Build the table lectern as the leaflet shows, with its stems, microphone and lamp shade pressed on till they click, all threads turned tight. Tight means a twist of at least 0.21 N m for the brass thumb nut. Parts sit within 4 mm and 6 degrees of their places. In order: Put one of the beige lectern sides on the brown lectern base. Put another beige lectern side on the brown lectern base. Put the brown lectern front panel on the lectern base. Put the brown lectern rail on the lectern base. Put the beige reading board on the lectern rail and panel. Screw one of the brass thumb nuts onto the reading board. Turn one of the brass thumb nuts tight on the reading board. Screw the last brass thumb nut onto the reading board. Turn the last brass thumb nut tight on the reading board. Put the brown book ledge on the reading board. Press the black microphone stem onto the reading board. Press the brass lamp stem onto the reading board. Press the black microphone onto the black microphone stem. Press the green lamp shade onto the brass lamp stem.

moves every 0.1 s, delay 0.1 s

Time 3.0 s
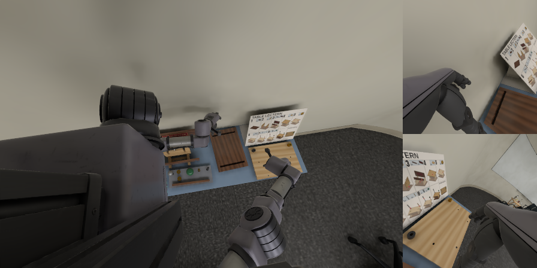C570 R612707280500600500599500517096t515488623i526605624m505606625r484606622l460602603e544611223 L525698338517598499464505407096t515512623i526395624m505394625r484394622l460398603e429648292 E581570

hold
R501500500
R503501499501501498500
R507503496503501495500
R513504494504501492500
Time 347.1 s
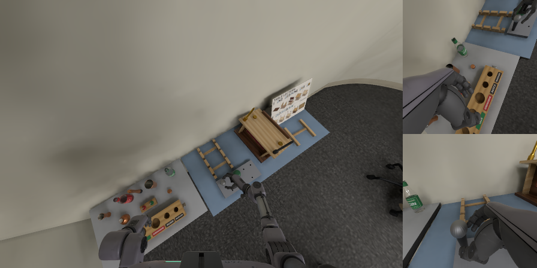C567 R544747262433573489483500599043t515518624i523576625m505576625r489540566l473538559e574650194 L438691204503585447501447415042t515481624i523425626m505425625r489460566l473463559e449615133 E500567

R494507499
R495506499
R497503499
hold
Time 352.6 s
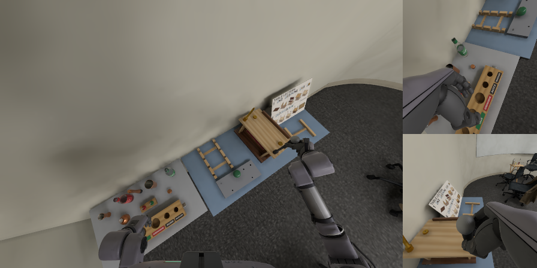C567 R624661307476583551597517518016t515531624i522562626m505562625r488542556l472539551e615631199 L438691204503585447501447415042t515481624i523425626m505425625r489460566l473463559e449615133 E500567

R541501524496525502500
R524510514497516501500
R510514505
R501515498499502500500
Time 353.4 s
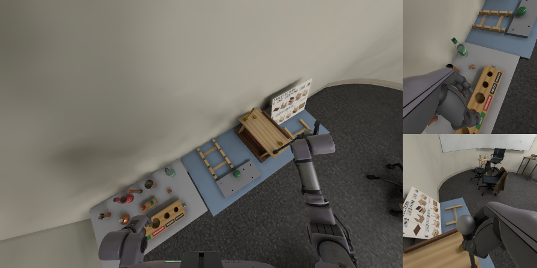C567 R638665315489584553597520488016t515531624i522562626m505562625r488542556l472539551e608636212 L438691204503585447501447415042t515481624i523425626m505425625r489460566l473463559e449615133 E500567

hold
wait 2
R499501500500501499500
R498502499501501498500
R498503499
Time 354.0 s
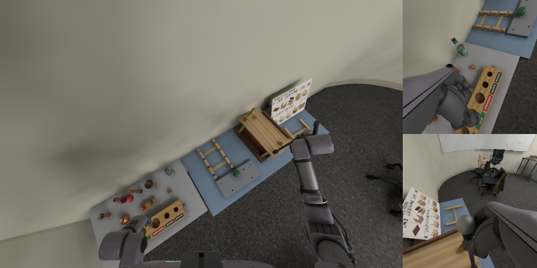C567 R638665315490584553597519488016t515531624i522562626m505562625r488542556l472539551e607637212 L438691204503585447501447415042t515481624i523425626m505425625r489460566l473463559e449615133 E500567

R499504499
R499505499
R499506499
R500504499
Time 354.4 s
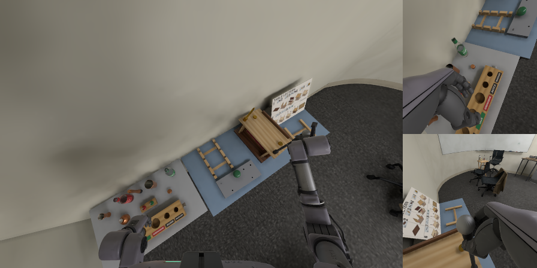C567 R637667314491584553598518488016t515531624i522562626m505562625r488542556l472539551e606638211 L437691204503585447501447415042t515481624i523425626m505425625r489460566l473463559e449615133 E500567

hold
R500500500
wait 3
R499503500t505534485i498480492m500483492
R499505499t507544475i498474488m500477488r500501500l500501500
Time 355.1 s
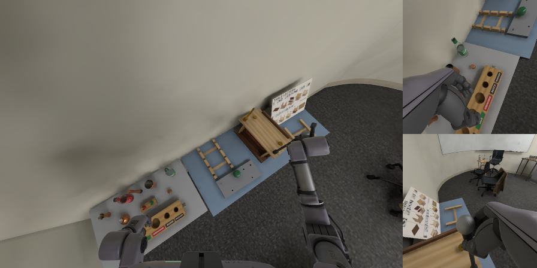C567 R637668314491584553598518488016t515531624i522562626m505562625r488542556l472539551e605638211 L438691204503585447501447415042t515481624i523425626m505425625r489460566l473463559e449615133 E500567

R498507498t507545475
R498507498499500501500t507545474i498474488m500477488
R498509497r500500499
R497512496498500501500
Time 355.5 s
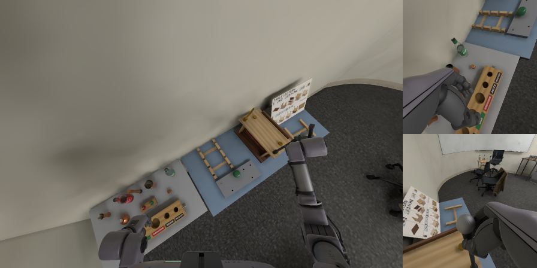C567 R633670315490584553598518489014t515532624i522562625m505561625r488543556l472540551e601640212 L435692204504585447502447415042t515481624i523425626m505425625r489460566l473463559e447616133 E500567

R496514495
R495517495498501502500
R495519494497501502500
R494520493
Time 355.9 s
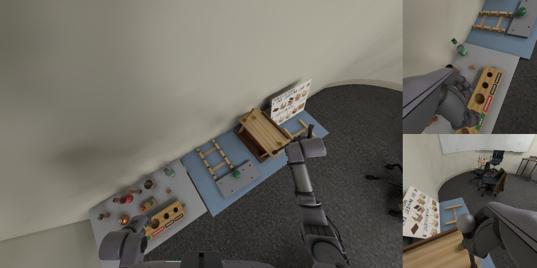C567 R633671315491584553598518489014t517533624i522562626m505561625r488543555l472540551e600640211 L435693204504585447502447415042t515481624i523425626m505425625r489460566l473463559e446616133 E500567

R493521493
R493523493497501503500
hold
hold
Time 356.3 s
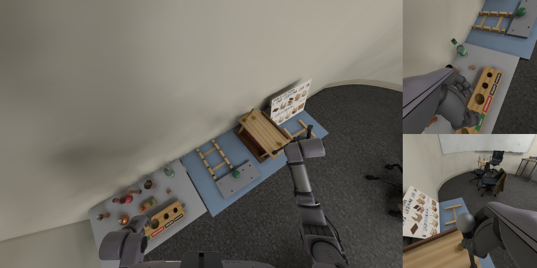C567 R632669313491584553598518488014t517533624i522562625m505561625r488543555l472540551e599638209 L435690203504585447501447415042t515481624i523425626m505425625r489460566l473463559e446614132 E500567

hold
R495517494498501502500
R496511496499500502500
R498507498
R499502500499500501500
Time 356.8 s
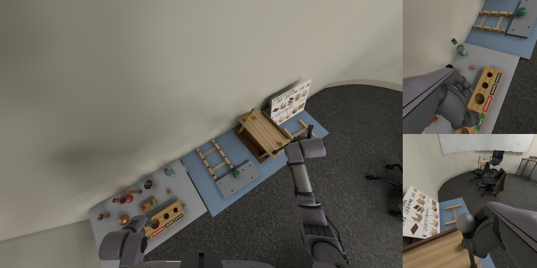C567 R632671315491584553598518489014t517533624i522562626m505561625r488543555l472540551e601640211 L435692204504585447502447415042t515481624i523425626m505425625r489460566l473463559e446616133 E500567

R500499501500500500500
R500496501501500500500
R501496501
hold
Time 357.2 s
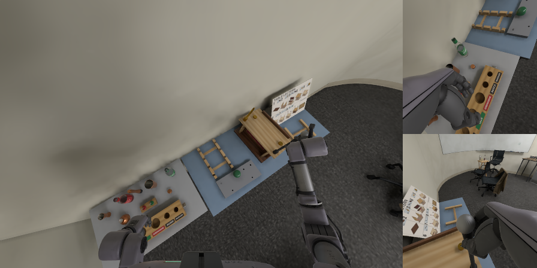C567 R636670314491584553598518488014t516533624i522562626m505561625r488543555l472540551e605639211 L437691204503585447501447415042t515481624i523425626m505425625r489460566l473463559e449615133 E500567

hold
R500499501t505536483i498480492m500482491
R500501500500500500500t501513496i499493498m500493498
Rt500499500i500501500m500500501
Rm500501500
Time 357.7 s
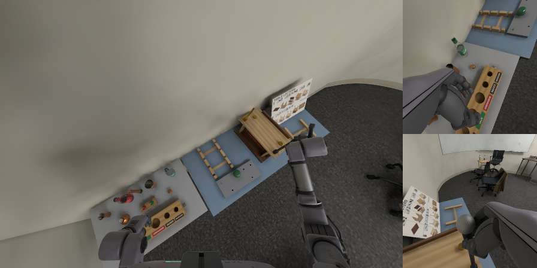C567 R637670314491584553598518488016t515531624i522562626m505561625r488543555l472540551e604639211 L438691204503585447501447415042t515481624i523425626m505425625r489460566l473463559e449615133 E500567

Ri500501500
R500500500t500501499m500501499
R501496498t500498500i500503500m500503500
R502491497t500494500i501506500m500507500r500499503l500499502
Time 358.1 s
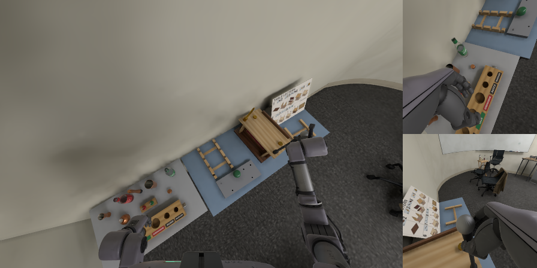C567 R636670314491584553598518488019t515530624i522564626m505563625r488543555l472540551e604639211 L437691204503585447501447415042t515481624i523425626m505425625r489460566l473463559e449615133 E500567

R502487494t500490500i501510499m500511500r500499505l500499504
R502486492t500490500i501511499m500511500r500499506l500499504
R502481488i501507500m500507500r500499505l500499505
R503474487i500503500m500502500r500499505l500499504
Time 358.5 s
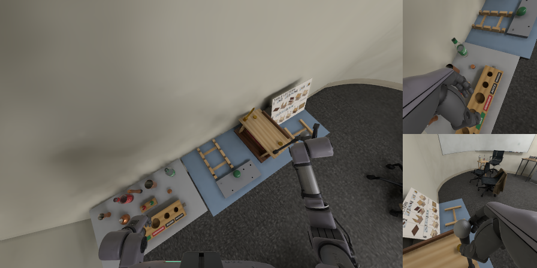C567 R637665312491584553598518488038t515521624i523573625m505573625r488542560l473539554e609636208 L438691204503585447501447415042t515481624i523425626m505425625r489460566l473463559e449615133 E500567

R503467489r500499504l500499504
R501463493i500499500r500499503l500499502
R499465496
R499471498
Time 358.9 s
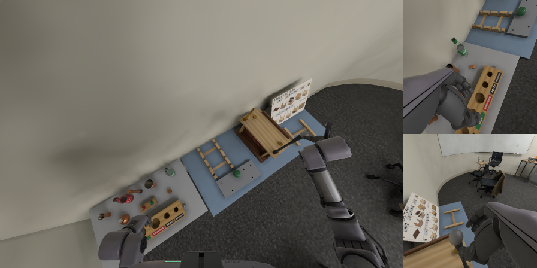C567 R638651307491584553598518488043t515518624i523576625m505576625r489540565l473538559e622625204 L438691204503585447501447415042t515481624i523425626m505425625r489460566l473463559e449615133 E500567

R499483500
hold
hold
hold
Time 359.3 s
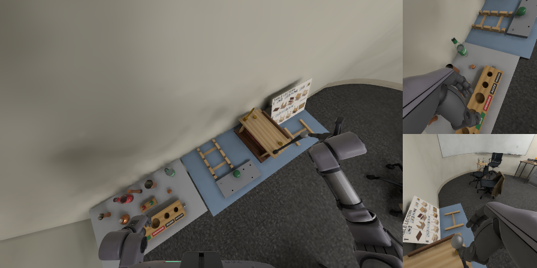C567 R634644308490584553598518489043t515518624i523576625m505576625r489540566l473538559e625618205 L435692204504585447502447415042t515481624i523425626m505425625r489460566l473463559e447616133 E500567

hold
hold
B501501504
B504504517
B507508536
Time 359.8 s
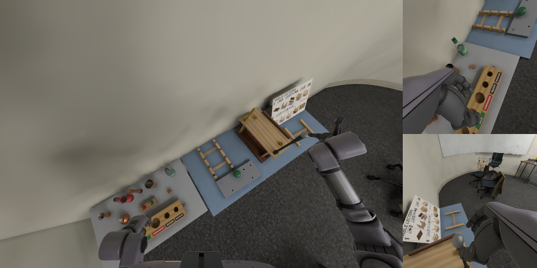C567 R637643307490584553598518489043t515518624i523576625m505576625r489540566l473538559e628618204 L437691204504585447502447415042t515481624i523425626m505425625r489460566l473463559e449615133 E500567

B509512552
B510515560
B511516564
B510515560
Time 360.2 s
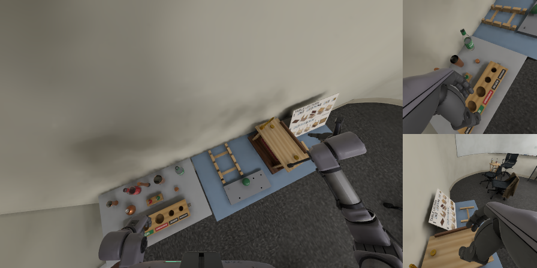C567 R626646314488584553598518493043t515518624i523576625m505576625r489540566l473538559e622620211 L432694201506585447506447415042t515481624i523425626m505425625r489460566l473463559e447618130 E500567

B508512550
B505508534
B502503515
hold
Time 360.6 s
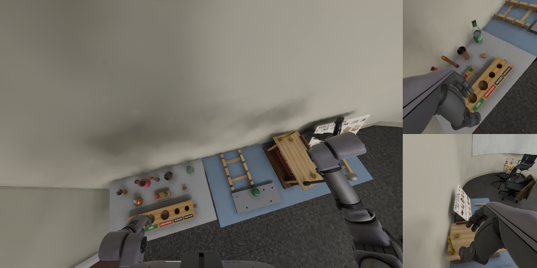C567 R634646309490584553598518489043t515518624i523576625m505576625r489540566l473538559e625620206 L434694205504585447502447415042t515481624i523425626m505425625r489460566l473463559e446617134 E500567

hold
hold
hold
hold
R495512493501501499500t500497500i500503500m500504500
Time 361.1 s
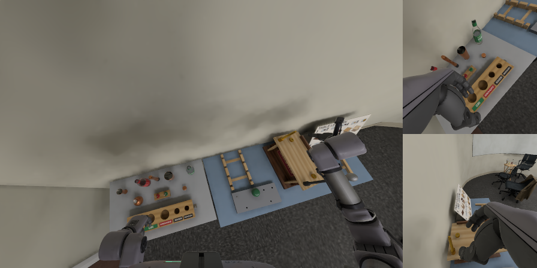C567 R635646307491584553598518488043t515518624i523576625m505576625r489540566l473538559e625620205 L435694205503585447501447415042t515481624i523425626m505425625r489460566l473463559e446617134 E500567

R490525485501503499500t500493500i501507500m500507500
R485537477501504499500t500490500i501510500m500510500
R483542473501505497500t500489500i501511500m500511500
R481548469500504496500t500489500i501511500m500511500
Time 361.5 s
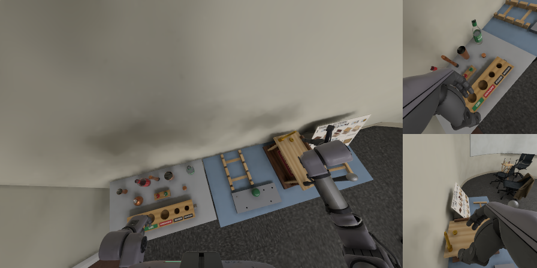C567 R631655302494584554597517485055t515512624i524582625m505582625r489540566l473538559e619627199 L435694205503585447501447415042t515481624i523425626m505425625r489460566l473463559e446617134 E500567

R479551467499504496500t500492500
R480553466498503496500
R479552468497502495500
R480551468495500495500
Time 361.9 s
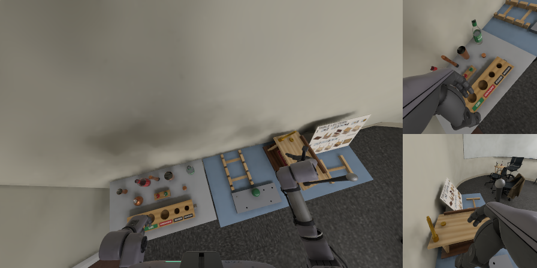C567 R622679286503585553597510479077t515501624i525593625m505593625r489540566l473538559e591644183 L435694205503585447501447415042t515481624i523425626m505425625r489460566l473463559e447617134 E500567

R479552468494499496500
R480552467494498496500
R479551468493497496500
R480551468492495497500
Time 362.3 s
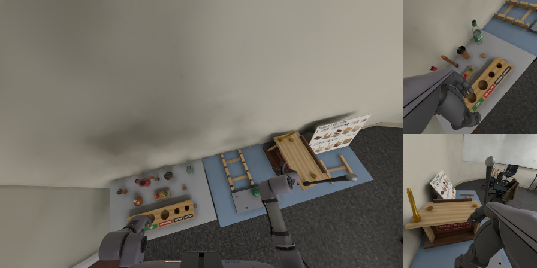C567 R613702272508589545598502480077t515501624i525593625m505593625r489540566l473538559e573647174 L435694205503585447501447415042t515481624i523425626m505425625r489460566l473463559e446617134 E500567

R480552468491493498500
R480553467490492499500
R481550469491492500500
R483547471491491501500
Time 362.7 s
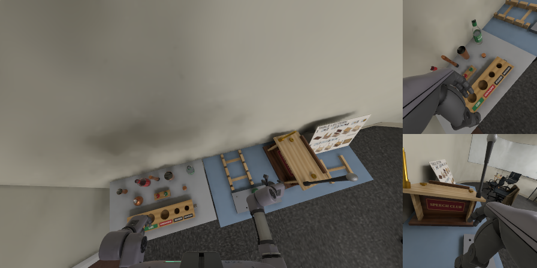C567 R604724258506594533600496491077t515501624i525593625m505593625r489540566l473538559e563647171 L435694205503585447501447415042t515481624i523425626m505425625r489460566l473463559e446617134 E500567

R485542474491491502500
R487534478493492502500
R490526483495494502500
R494515490497497502500
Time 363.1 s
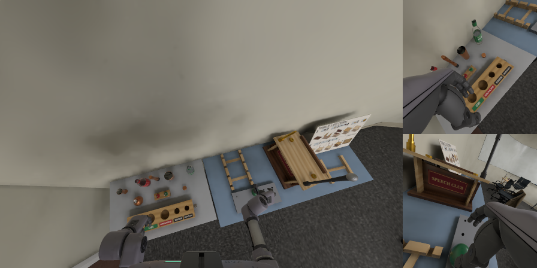C567 R598741247501597523600498503077t515501624i525593625m505593625r489540566l473538559e561647171 L435694205503585447501447415042t515481624i523425626m505425625r489460566l473463559e446617134 E500567

hold
R500500501
hold
R501501500
R500510501
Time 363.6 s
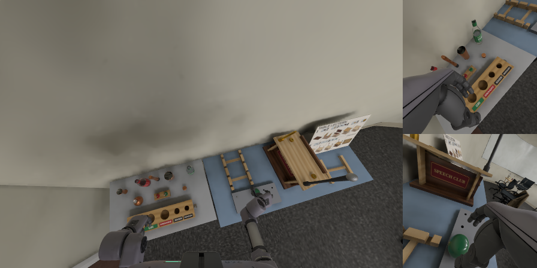C567 R597744245499598521600500505077t515501624i525593625m505593625r489540566l473538559e560647171 L435694205503585447501447415042t515481624i523425626m505425625r489460566l473463559e446617134 E500567

R500519502
R499523502
R499523502
R499519501
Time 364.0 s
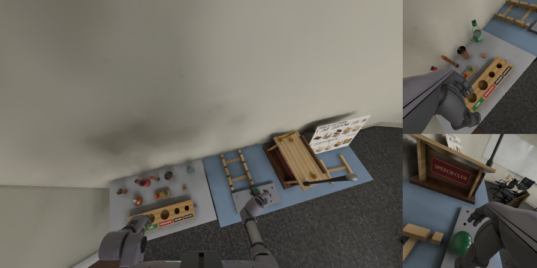C567 R597752246499598521600500505077t515501624i525593625m505593625r489540566l473538559e561650178 L435694205503585447501447415042t515481624i523425626m505425625r489460566l473463559e446617134 E500567

R499514501
R500510500
R500508500
R500505501
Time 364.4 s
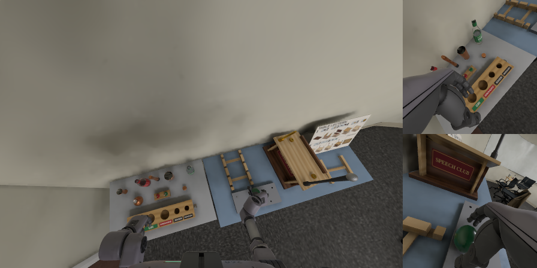C567 R596758246499598521600500505077t515501624i525593625m505593625r489540566l473538559e561651183 L435694205503585447501447415042t515481624i523425626m505425625r489460566l473463559e446617134 E500567

R500502500499500500500
hold
hold
hold
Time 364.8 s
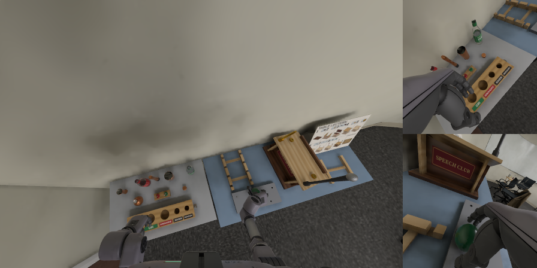C567 R596758246499598520600500505077t515501624i525593625m505593625r489540566l473538559e561651183 L435694205503585447501447415042t515481624i523425626m505425625r489460566l473463559e446617134 E500567

hold
Rt500505500i500497500m500496500
Rt500506500i500495500m500495500
Rt500506500m500495500
Rt500506500i500495500m500495500
Rt500505500i500495500m500495500
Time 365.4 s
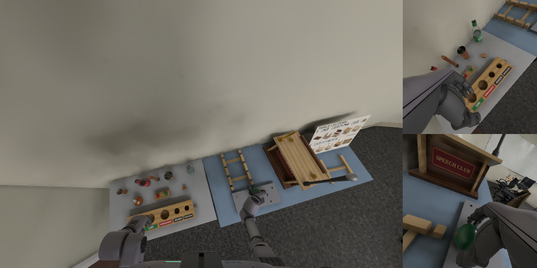C567 R596758246499598520600500505066t515507624i524588625m505587625r489540566l473538559e561651183 L435694205503585447501447415042t515481624i523425626m505425625r489460566l473463559e446617134 E500567

Rt500505500i500495500m500495500
Rt500505500i500495500m500495500
Rt500504500i500495500m500495500
Rt500504500i500495500m500495500
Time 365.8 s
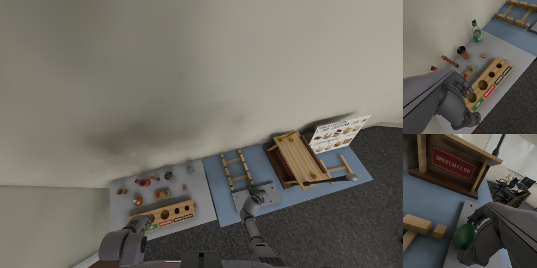C567 R596758246499598520600500505054t515512624i524581625m505581625r489540566l473538559e561651183 L435694205503585447501447415042t515481624i523425626m505425625r489460566l473463559e446617134 E500567

Rt500501500i500499500m500499500
Rt501519498i499492499m500492498r500500499l500500499
Rt503538490i499482497m500483495r500500497l500500497
Rt505550482i498475495m500476492
Rr500500497
R500497501t505549481i498472493m500473491r500500497l500500498
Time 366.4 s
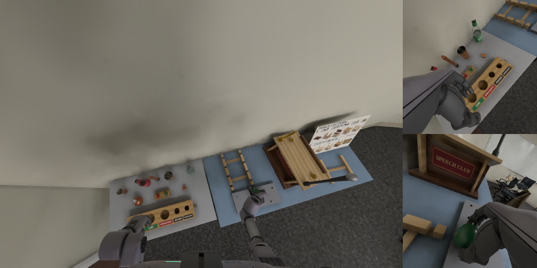C567 R596758246499598520600500505050t515516624i524580625m505580625r489540563l473538557e561651183 L435694205503585447501447415042t515481624i523425626m505425625r489460566l473463559e446617134 E500567

R500493501l500500498
R500488500r500500497l500500498
R500485500t507549480r500501497l500501498
R500483500
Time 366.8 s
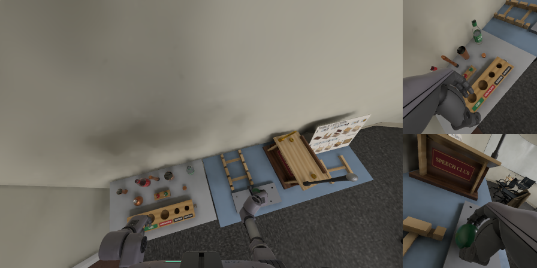C567 R596756247499598520600500505050t513516624i523580625m505580625r489540560l473538554e561651181 L435694205503585447501447415042t515481624i523425626m505425625r489460566l473463559e446617134 E500567

R500483500i498473494r500501498l500501498
R500486500
R500493500t508549480r500501498l500501498
hold
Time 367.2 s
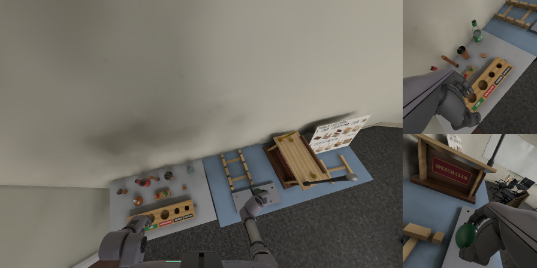C567 R596749246499598520600500505049t513516624i523580625m505580625r488541557l473539552e560649175 L435694205503585447501447415042t515481624i523425626m505425625r489460566l473463559e446617134 E500567

hold
R504487505
R508473511500499501500
R512461517
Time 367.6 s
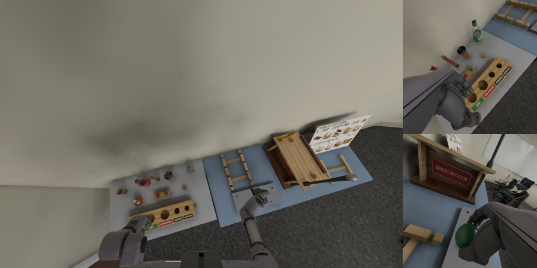C567 R597745248499598520600500505049t515516624i524580625m505580625r488542556l472540551e561648173 L435694205503585447501447415042t515481624i523425626m505425625r489460566l473463559e446617134 E500567

R513455521500498502500
R515448525500498502500
R517445528500498502500
R518446530500497503500
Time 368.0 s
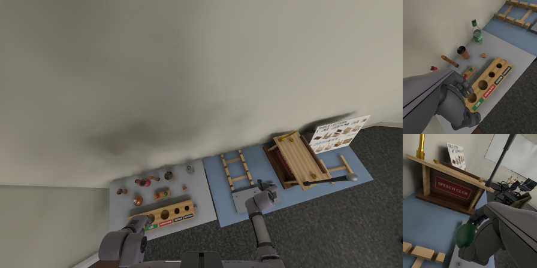C567 R603724257496598520600503508049t515516624i524580625m505580625r488542556l472540551e569646171 L435694205503585447501447415042t515481624i523425626m505425625r489460566l473463559e446617134 E500567

R519446532500497503500
R520447534500497503500
R520448536500497503500
R522451536499497503500
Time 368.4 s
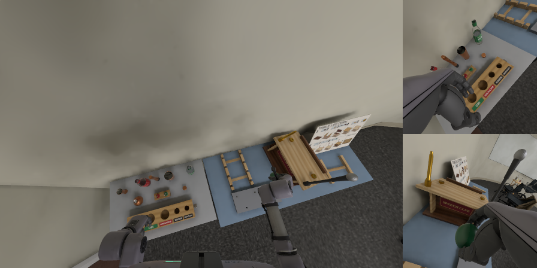C567 R611701271490597520599508512049t515516624i524580625m505580625r488542556l472540551e586645178 L435694205503585447501447415042t515481624i523425626m505425625r489460566l473463559e446617134 E500567

R523452537499497503500
R525453541499497503500
R526458543499497503500
R528464546499496503500
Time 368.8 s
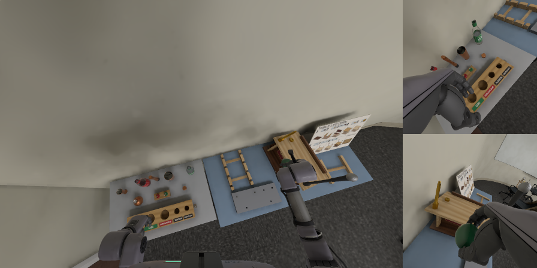C567 R620683285485597519598512516049t515516624i524580625m505580625r488542556l472540551e601640189 L435694205503585447501447415042t515481624i523425626m505425625r489460566l473463559e446617134 E500567

R530468548499496504500
R532475552499496504500
R532483553500496504500
R533493556500496504500
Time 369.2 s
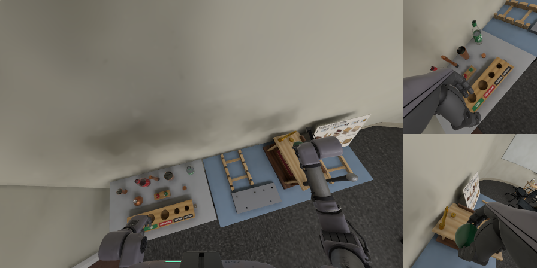C567 R632670306479596516596518521049t515516624i524580625m505580625r488542556l472540551e612634211 L435694205503585447501447415042t515481624i523425626m505425625r489460566l473463559e446617134 E500567

R533503554500496504500
R527515547500496503500
R520523537500497502500
R508524521
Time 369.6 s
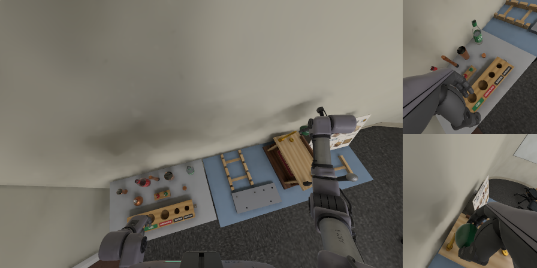C567 R646670328471595513593525527049t515516624i524580625m505580625r488542556l472540551e606630238 L435694205503585447501447415042t515481624i523425626m505425625r489460566l473463559e446617134 E500567

R500521508500499499500
R497517500
R497512499
hold
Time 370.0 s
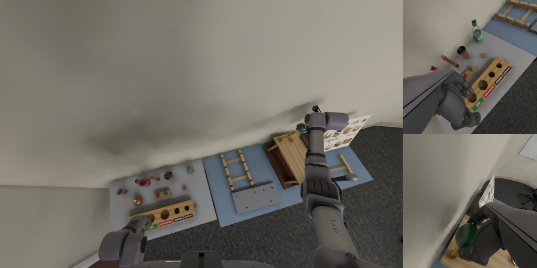C567 R647678333469594512592526529049t515516624i524580625m505580625r488542556l472540551e602628246 L435694205503585447501447415042t515481624i523425626m505425625r489460566l473463559e446617134 E500567

hold
hold
R499502500500501500500
R498504500
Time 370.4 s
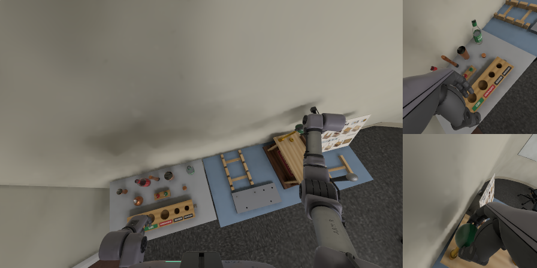C567 R647679333470595513592525529049t515516624i524580625m505580625r488542556l472540551e601629246 L435694205503585447501447415042t515481624i523425626m505425625r489460566l473463559e446617134 E500567

R498505500
R499505500
R499506500
R498506500499500500500
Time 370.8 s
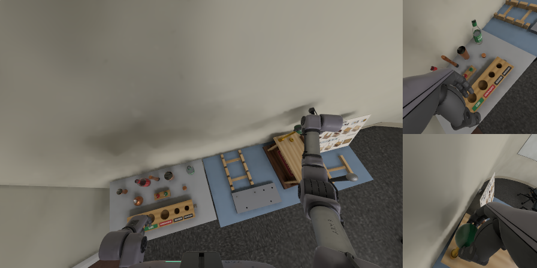C567 R647682333470595513592525528049t515516624i523580625m505580625r488542556l472540551e600629246 L435694205503585447501447415042t515481624i523425626m505425625r489460566l473463559e446617134 E500567

hold
hold
R499503499
hold
hold
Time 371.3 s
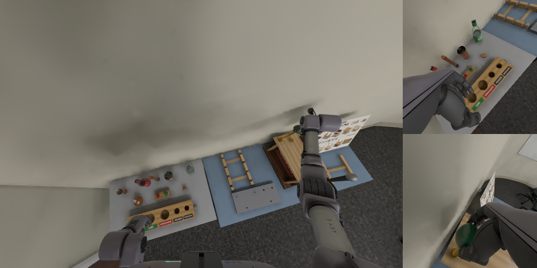C567 R646682333470595512592526528049t515516624i523580625m505580625r488542556l472540551e600629247 L435694205503585447501447415042t515481624i523425626m505425625r489460566l473463559e446617134 E500567

R498505499
R497507499
R496510499
R496509499
